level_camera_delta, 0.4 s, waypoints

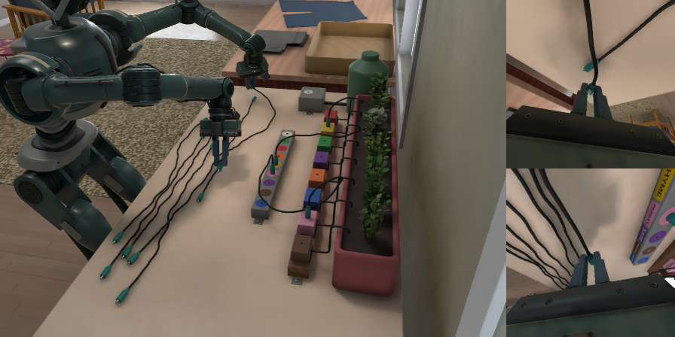R -114 713 1140, -3 88 -46, 98 -7 -21, 13. L -31 716 1698, -10 89 44, -94 6 -33, 12. Base. Camera 780, -2 54 84, 100 3 0

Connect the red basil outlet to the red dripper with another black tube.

R548414546541523471488 L576415419465474464488 B500500500
